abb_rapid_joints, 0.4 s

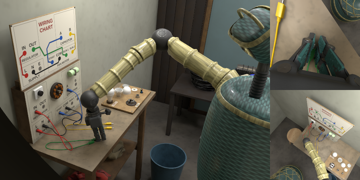R joints 110 12 56 95 -63 -71 28, 693 57 24, -16 -14 -98, -65 76 0, 12. Torso joints 570. Camera 15 937 907, 43 -77 -48, -86 -51 5
MoveAbsJ [110.3,12.1,55.7,94.7,-63.3,-71.0,28.0], vmax, fine, tool0;
g_MoveTo 11.8;
Set_torso [570.2];

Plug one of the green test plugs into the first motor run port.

MoveAbsJ [110.8,12.7,55.4,96.0,-63.4,-70.6,28.5], vmax, fine, tool0;
g_MoveTo 11.0;
